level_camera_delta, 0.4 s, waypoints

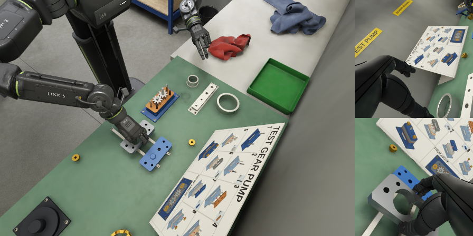R -121 626 255, 0 100 0, 80 0 -60, 53, tips 12 8 105, 20 73 106, 6 73 106, -8 35 47, -18 35 43. L 127 524 573, 42 72 -55, 0 61 79, 80, tips 13 7 104, 20 -85 106, 5 -86 105, -9 -34 55, -19 -34 49. Base. Camera 690, 4 88 47, 100 -4 0

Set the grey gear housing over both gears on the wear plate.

R523455554500500501485t501524496i498488499m500487498r500499500l500500500 L500500501500500500499t500501500i500501500m500500500r500500500l500500500 B500500500
